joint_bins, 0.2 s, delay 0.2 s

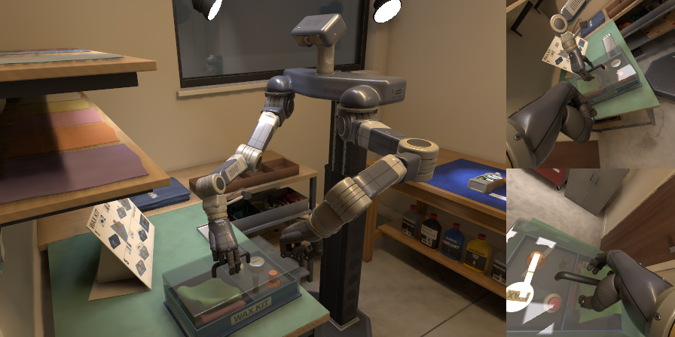R joints -28 63 -17 27 38 -68 -44, 549 184 938, -8 -10 -99, 23 97 -12, 54, tips 15 12 124, 24 81 125, 6 81 125, -10 40 66, -22 39 60. L joints 67 87 -88 52 123 -90 -91, 492 441 1067, 0 -1 -100, -26 97 -1, 0, tips 21 -44 80, 18 -47 124, 6 -44 75, -10 -40 66, -22 -39 59. Torso joints 676. Base. Camera 955 988 1576, -49 -80 -35, -85 53 -3

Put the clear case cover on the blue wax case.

131 131 128 142 127 113 135 144 128 128 128 128 128 128 128 128 128 128 128 128 128 128 128 128 128 128 128 128 128 128 0 128 128 128 128 128 128 128 128 128 128 128 128 128 128 128 128 128 128 128
